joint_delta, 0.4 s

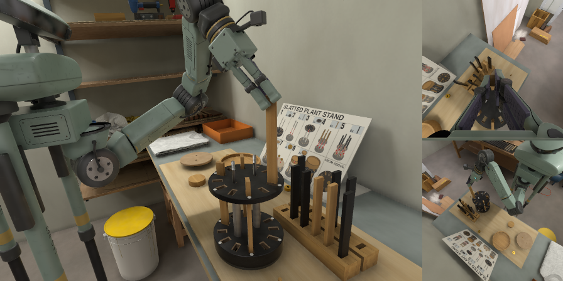R joints -24 108 44 102 84 101 -38, 633 -270 1198, 40 -43 -81, -74 -67 -1, 8. Torso joints 611. Base. Camera 398 -700 1272, 23 92 -31, 96 -27 -9

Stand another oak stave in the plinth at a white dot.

R485467521552515478483492
